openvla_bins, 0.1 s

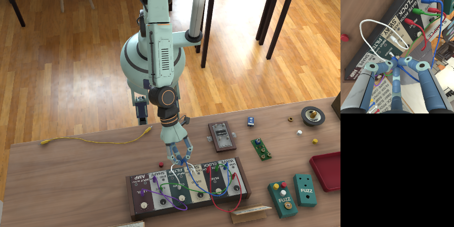R 38 167 1161, 26 90 36, 37 25 -89, 6, tips 0 -9 144, 12 4 145, -11 3 145. Base. Camera 1199, 1 -60 -80

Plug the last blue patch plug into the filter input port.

128 129 132 124 131 125 0 128 128 128 128 128 128 128 128 128 128 128 128
